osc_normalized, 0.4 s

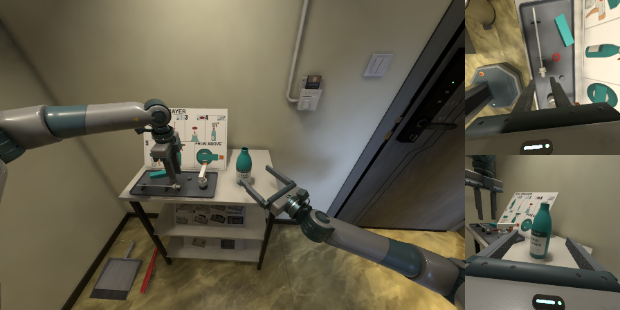R 604 -68 894, 78 62 2, 62 -78 -1, 128. L 588 254 892, 0 0 -100, 100 0 0, 40. Base. Head 3 35. Camera 143 4 1321, 81 4 -58, 5 -100 0

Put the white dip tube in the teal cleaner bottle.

[-0.001, 0.003, -0.011, -0.006, 0.000, 0.004, -1.00, 0.000, 0.000, 0.000, 0.000, 0.000, 0.000, 0.37, 0.000, 0.000, 0.000, 0.000, 0.000]
